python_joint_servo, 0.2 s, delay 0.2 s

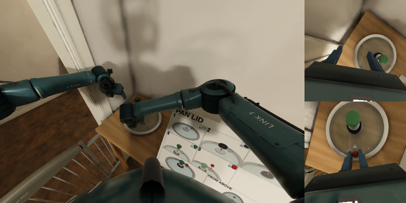R joints 84 -4 -109 83 -122 74 100, 477 87 947, 45 -2 -89, -5 -100 0, 19. L joints 87 40 -96 85 -109 62 39, 612 208 1023, 42 -6 -90, -18 -98 -2, 75. Torso joints 496. Base. Head 0 42. Camera 113 0 1430, 74 0 -67, 0 -100 0
right.servo_j([1.464, -0.063, -1.901, 1.451, -2.133, 1.286, 1.745])
right.gripper.move(0.019)
left.servo_j([1.511, 0.705, -1.669, 1.478, -1.896, 1.085, 0.689])
left.gripper.move(0.075)
torso.move(0.496)
base.move(0.000, 0.000, 0.000)
head.move(-0.001, 0.734)

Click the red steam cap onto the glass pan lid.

right.servo_j([1.431, -0.083, -1.924, 1.423, -2.167, 1.269, 1.762])
right.gripper.move(0.000)
